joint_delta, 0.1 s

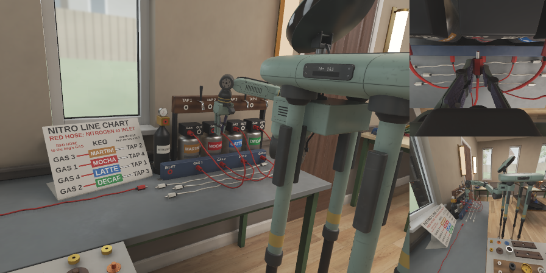R joints 61 107 -73 109 106 -95 52, 693 -24 964, 14 -1 -99, 0 -100 1, 19. Torso joints 600. Base. Camera -389 707 1271, 83 -49 -25, -50 -87 5

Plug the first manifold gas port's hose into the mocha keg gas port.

R493499497490495501495481 B500500500
